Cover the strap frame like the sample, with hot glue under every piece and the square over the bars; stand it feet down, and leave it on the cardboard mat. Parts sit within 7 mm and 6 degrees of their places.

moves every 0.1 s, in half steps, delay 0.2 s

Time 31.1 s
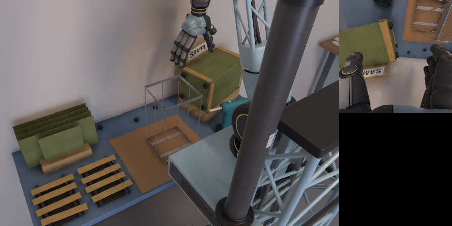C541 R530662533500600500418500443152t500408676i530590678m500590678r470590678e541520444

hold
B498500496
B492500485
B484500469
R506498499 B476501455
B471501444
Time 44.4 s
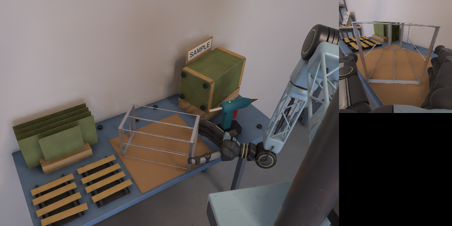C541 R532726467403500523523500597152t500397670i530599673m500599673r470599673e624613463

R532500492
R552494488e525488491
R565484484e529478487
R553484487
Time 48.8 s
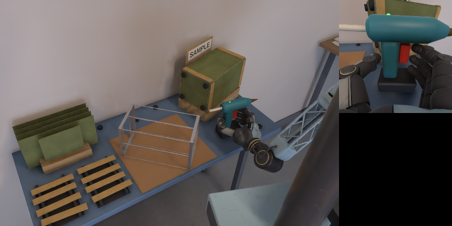C541 R573723501464509593593501536070t500452676i530545678m500545678r470545678e662621446

hold
Rt500505500i500495500m500495500r500495500
Rt500505500i500495500m500495500r500495500
Rt500505500i500495500m500495500r500495500
Rt500500499i500499500m500499500r500495500
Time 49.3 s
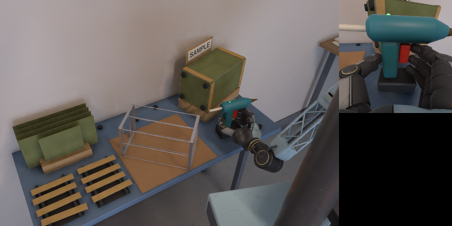C541 R573723501464509593593501536060t500457676i530540678m500540678r470539678e662621446

Rt500499500r500495500
Rr500494500
Rr500494500
Rr500494500
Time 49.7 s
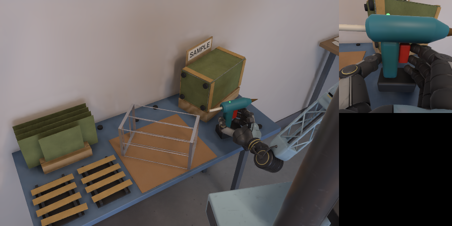C541 R573723501464509593593501536060t500456676i530540678m500540678r470534678e662621446

Rr500494500
Rr500494500
Rr500494500
Rr500494500
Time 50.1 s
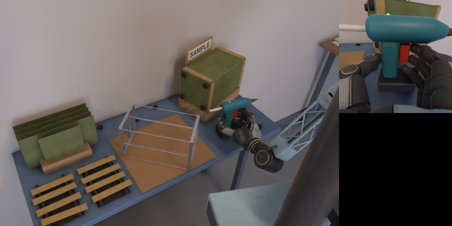C541 R573723501464509593593501536061t500456676i530540678m500540678r470527678e662621446

Rr500494500
Rr500494500
Rr500494500
Rr500494500
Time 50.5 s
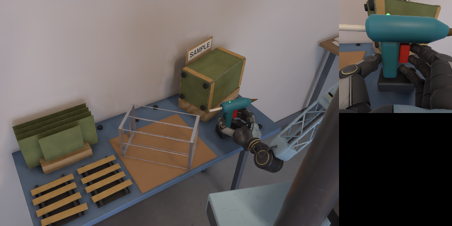C541 R573723501464509593593501536061t500456676i530540678m500540678r470520678e662621446

Rr500494500
Rr500499500
Rt500504499i500498499m500498499r500498498
Rt500508499i500496499m500496499r500497498
Rt500511498i500494499m500494499r500495498
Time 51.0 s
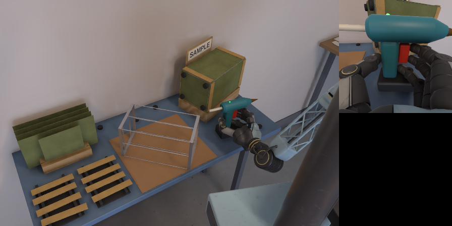C541 R573723501464509593593500536059t500457676i530539678m500539678r470515678e662621446

hold
Rt500510498r500494498
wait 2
R502484499
R502470499502496499500
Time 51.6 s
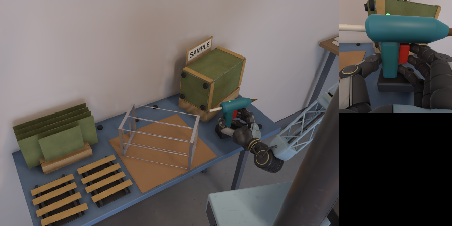C541 R573723501464509593593500536057t500458676i530537678m500538678r470515678e662621446

R502462499507478501500e495446494
R505466498513458505500e498442490
R508466494515448504500e507448481
R509464487512444503500e508446479
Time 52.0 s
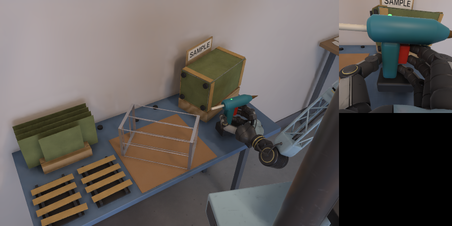C541 R573717501455505589589500545056t500458675i530538678m500537678r470515678e662615445

R509458481507440501500e492434486
R508452474502436499500
R506444469496434495500
R502436462489436494500
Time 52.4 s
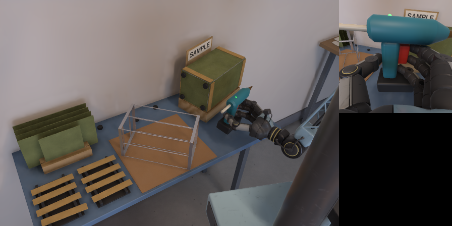C541 R574708496419498558558497581056t500458675i530538678m500537678r470515678e661598441

R495426456479440492500
R485418452468444488500
R468412453461450487500e403392489
R452412458454458486500e396400488
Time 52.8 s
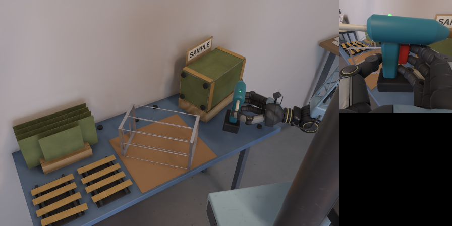C541 R573693486402509518519509598056t500458675i530538678m500537678r470515678e649577439

R434414462448466486500e396414488
R420416468445472485500
R401424475441478487500
R387434483440484488500
